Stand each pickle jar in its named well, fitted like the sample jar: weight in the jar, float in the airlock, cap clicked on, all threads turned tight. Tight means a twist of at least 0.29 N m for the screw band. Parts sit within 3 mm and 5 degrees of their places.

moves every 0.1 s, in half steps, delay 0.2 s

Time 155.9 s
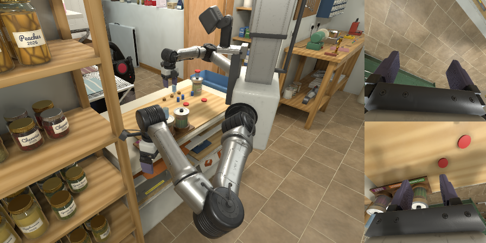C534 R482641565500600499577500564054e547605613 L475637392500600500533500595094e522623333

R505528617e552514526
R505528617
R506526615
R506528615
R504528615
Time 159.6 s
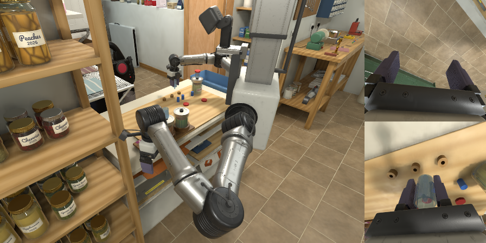C534 R487663613500600500577500563033e568617623 L475637392500600500533500595094e522623333

R512476390
R514476389
R514474391
R513474392
R511476393
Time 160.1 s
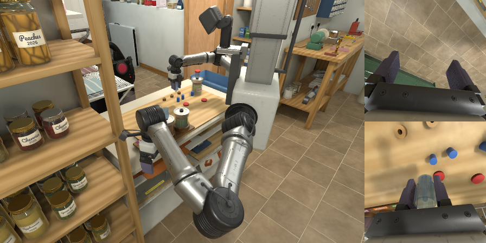C534 R490657585499600501577500564033e562613621 L475637392500600500533500595094e522623333

R512476390e449476478
R513476392e444472471
R513474392e440472467
R513474392e435476460
R514474389e432474455
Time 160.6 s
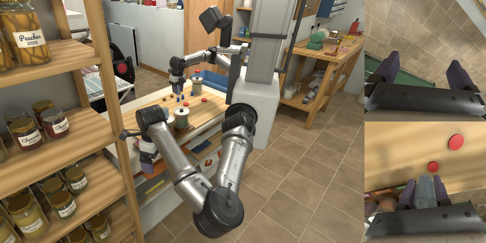C534 R493650558500600501577500563033e549607615 L475637392500600500533500595094e522623333

R513474392e435470451
R514476394
R514478394
R512480395
R511492411
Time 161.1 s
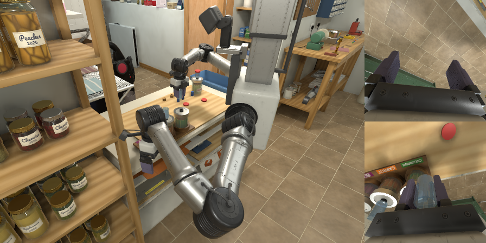C534 R497643530500600501577500563033e531600601 L475637392500600500533500595094e522623333

R507506432
R504508463
R502504486
hold
hold
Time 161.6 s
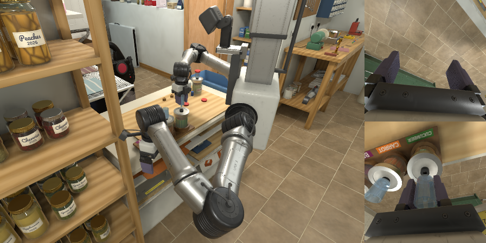C534 R499643512500600500577500563033e522598590 L475637392500600500533500595094e522623333

hold
R498514501
R499528503e499510503
R501534502
R500528500
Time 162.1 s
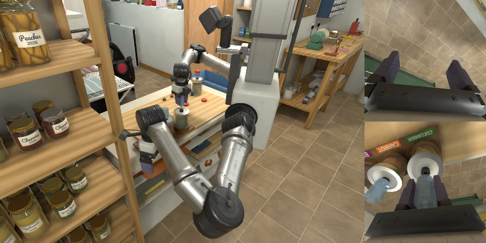C534 R499646512500600500577500563033e521599590 L475637392500600500533500595094e522623333

R500526500
R500522500
R500514500
hold
hold
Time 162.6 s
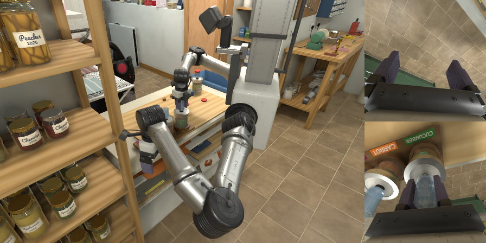C534 R499651512500600500577500564033e521602591 L475637392500600500533500595094e522623333

R500500500
hold
hold
hold
R500500500500500500515
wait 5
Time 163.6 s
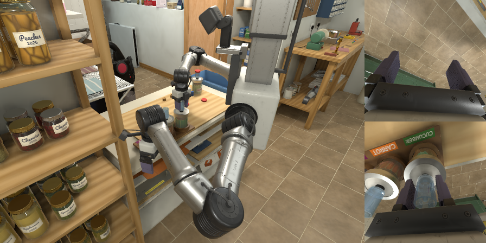C534 R499651512500600500577500564048e521602591 L475637392500600500533500595094e522623333

R500498500
R500470500
R500432500500500500490
R498402505
R500394513500504500500
R502418546500514500500e542458528
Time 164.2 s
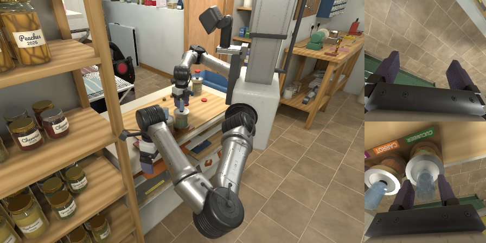C534 R499642512500600500577500563048e523596591 L475637392500600500533500595094e522623333

R504456582500524500500e563482557
R503494607500532500500e573510574
R502520612500534500500e576528575
R502538610500534500500e576540570
R503548607502534499500e574542562
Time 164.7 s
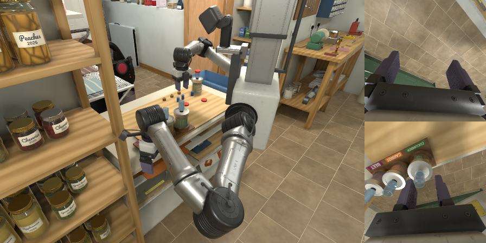C534 R499629530499600500587501548038e538593604 L475637392500600500533500595094e522623333

R504552607502534499500e575542555
R503552605500532500500e577540550
R503552605500532500500
R502552606500532500500
R502552606500532500500
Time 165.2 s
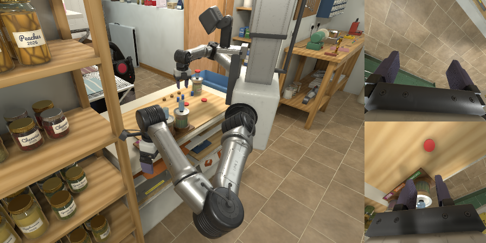C534 R500641557500600500598500521038e557604618 L475637392500600500533500595094e522623333

R502552606502532499500
R502554606502532499500
R503552605500532500500e556524515
R503552605501532502500e552516511
R503552603501532502500
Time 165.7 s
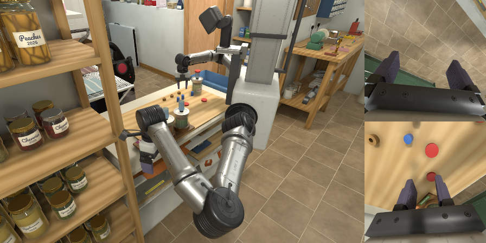C534 R501655585500600500600500492038e574613624 L475637392500600500533500595094e522623333

R502556583500526500500
R500556555500518500500
R500544527
hold
hold
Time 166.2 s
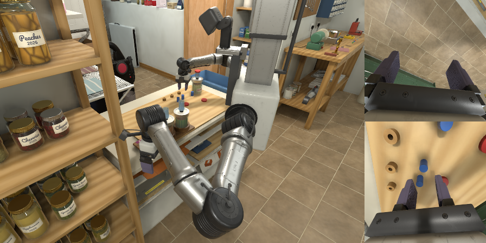C534 R501669606500600499595500470038e580618625 L475637392500600500533500595094e522624333

R498498501
R498500501
R499518498
R499538498500500500494
R499546498
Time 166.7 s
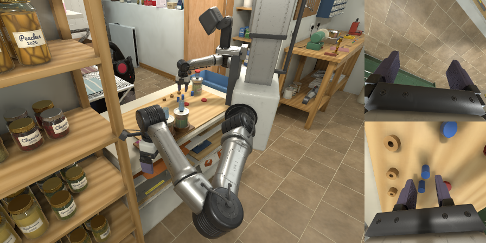C534 R501670606500600500595500470038e580618625 L475637392500600500533500595094e522624333

R500542500
R500526500
hold
hold
R500500500500500500476
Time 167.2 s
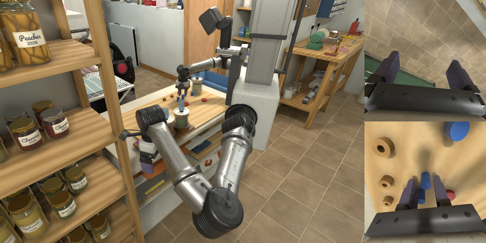C534 R501680606500600500595500470032e580621625 L475637392500600500533500595094e522624333

hold
hold
hold
hold
hold
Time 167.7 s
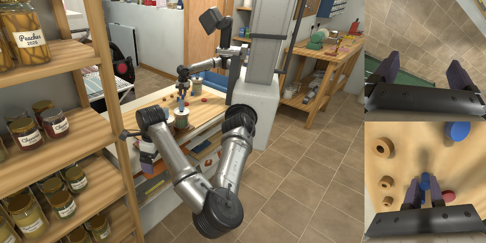C534 R501680606500600500595500470020e580621625 L475637392500600500533500595094e522624333

R495466480
R486432458
R476426432
R471442412e443470487
R469456397e430472483
R466462392500500500500
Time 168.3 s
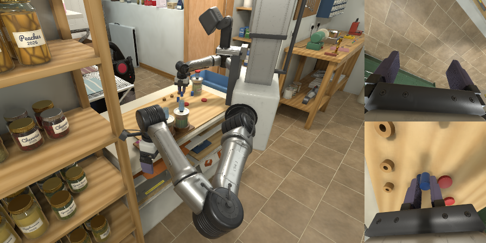C534 R498668596500600500595500470020e573617624 L475637392500600500533500595094e522624333

R466466392
R464468393
R464466393
R466466392e414474455
R466464392e416472449
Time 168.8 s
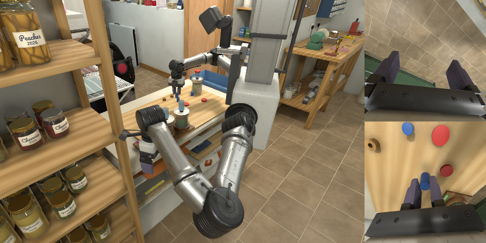C534 R489658568500600500595500470020e552611617 L475637392500600500533500595094e522623333

R467466394e417472442
R467466394e421470438
R467466394
R464466393
R464466393
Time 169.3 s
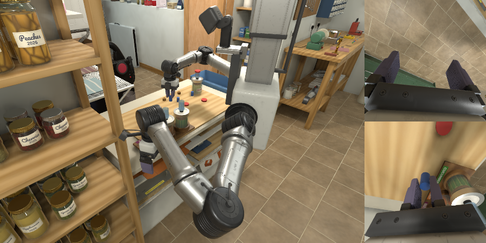C534 R480649541500600500595500470020e531604601 L475637392500600500533500595094e522623333

R466466392
R466466392
R466466392
R464466393
R467466394
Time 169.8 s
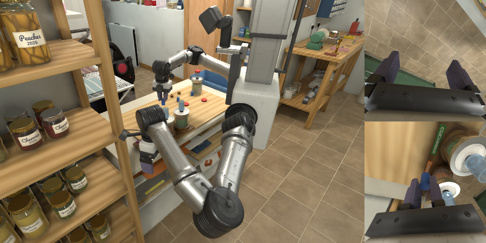C534 R471641513500600500595500470020e514598579 L475637392500600500533500595094e522623333

R467466394
R466470392e470476390
R466474392
R470482404
R475488424
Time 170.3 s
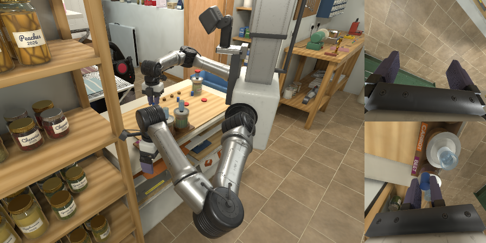C534 R462632485500600500595500470020e504593551 L475637392500600500533500595094e522623333

R486494456
R493498486
hold
hold
hold
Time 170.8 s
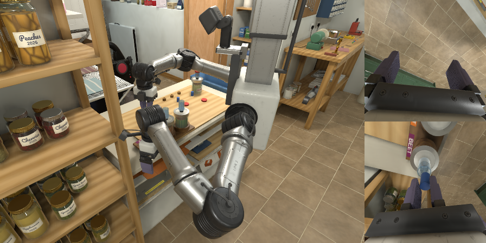C534 R458630471500600500595500470020e503592539 L475637392500600500533500595094e522623333

hold
R500524500
R497548499
R497556499
R500544500500500500511
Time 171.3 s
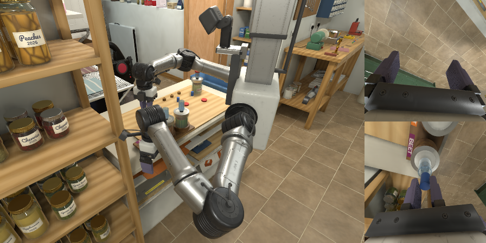C534 R458633472500600500595500470020e502595540 L475637392500600500533500595094e522623333

R500526500
hold
hold
hold
hold
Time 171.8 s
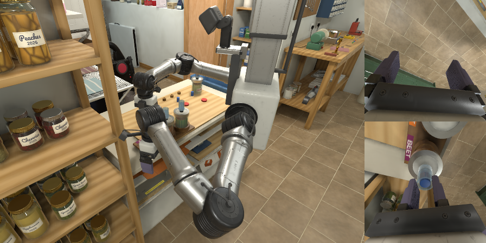C534 R458641471500600500595500470031e501598541 L475637392500600500533500595094e522623333

hold
R504464513500500500507
R508434531
R517440563
R524472588
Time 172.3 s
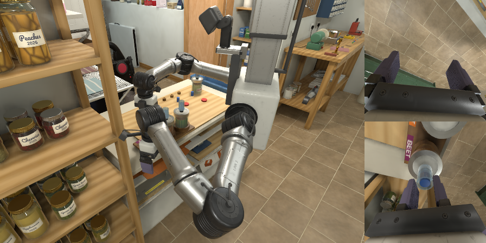C534 R458636473500600500595500470031e503594543 L475637392500600500533500595094e522623333

R529494606
R529504608
R529510608
R529514608
R529522606
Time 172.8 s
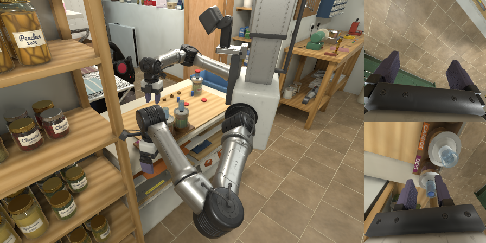C534 R465631497499600500595501470038e510593568 L475637392500600500533500595094e522623333

R529530603
R529538602e552520586
R529542602
R528542600
R528542600
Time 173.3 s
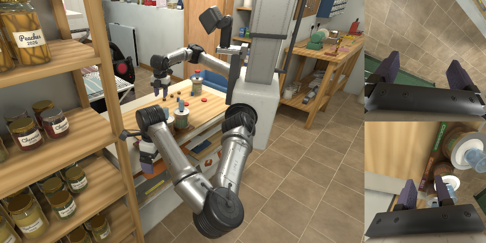C534 R472638524499600500595501470038e522599591 L475637392500600500533500595094e522623333

R527542598
R527542598
R527542598
R528542600e572526554
R528544600e571520546
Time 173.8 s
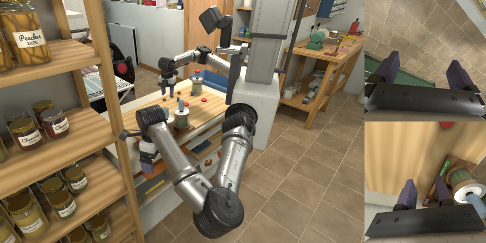C534 R479649549500600500595500470038e539607609 L475637392500600500533500595094e522623333

R526542601
R527542598
R528542600
R528542600
R526542596
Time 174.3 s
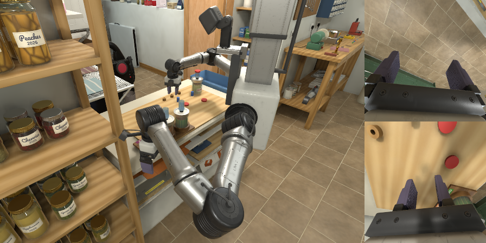C534 R487660575500600500595500470038e558614619 L475637392500600500533500595094e522623333

R522538583
R517534563
R509520533
R503508512
hold
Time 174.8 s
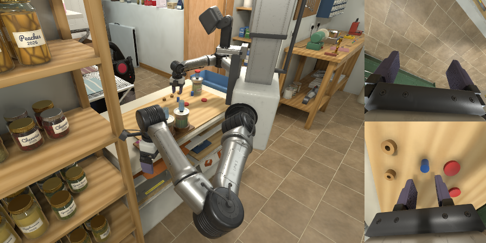C534 R492670596500600500595500470038e569619623 L475637392500600500533500595094e522623333

hold
R500522500
R502542499500500500494e497508499
R501550497
R499538498
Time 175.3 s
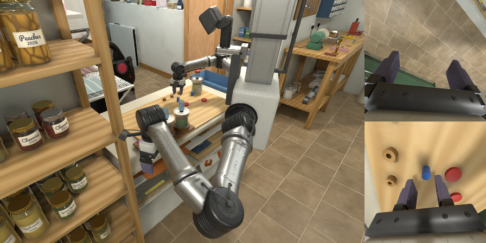C534 R493674596500600500595500470038e569620623 L475637392500600500533500595094e522623333

R500522500
hold
hold
R500500500500500500477
hold
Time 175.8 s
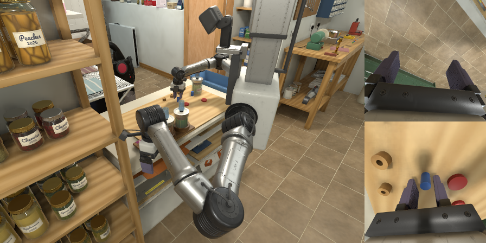C534 R493679596500600500595500470032e569621623 L475637392500600500533500595094e522623333

hold
hold
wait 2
R495474471
R491450440
R487440413
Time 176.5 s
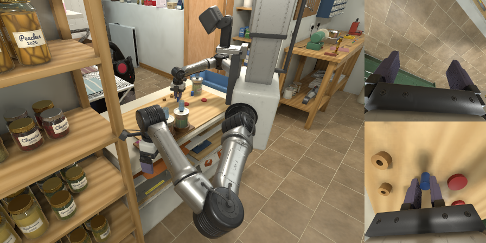C534 R493679596500600500595500470020e568621623 L475637392500600500533500595094e522623333

R486446400
R487446393e438474477
R487448393e436468473
R485448394e431468467
R485450394e428470461
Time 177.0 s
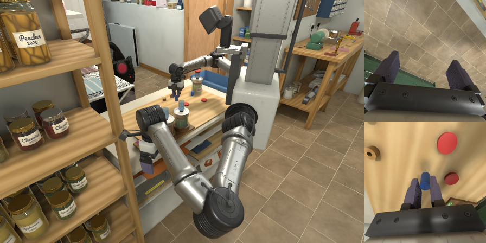C534 R489665572500600500595500470020e555614618 L475637392500600500533500595094e522623333

R485448394e427466455
R485448394
R485448394
R485448394
R485448394
